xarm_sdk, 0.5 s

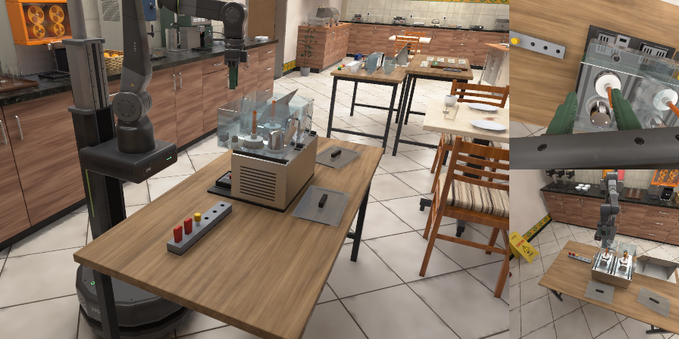R 467 58 431, 0 1 -100, -33 95 0, 42. Base. Camera 1081 -1108 714, -37 83 -42, 91 42 4
arm.set_servo_cartesian([466.8, 57.6, 430.7, 179.7, 0.1, -160.9])
arm.set_gripper_position(322)
base.move(0.0, 0.0, 0.0)

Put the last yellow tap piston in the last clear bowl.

arm.set_servo_cartesian([477.4, -50.2, 344.0, 180.1, 0.0, -152.2])
base.move(0.0, 0.2, 0.0)
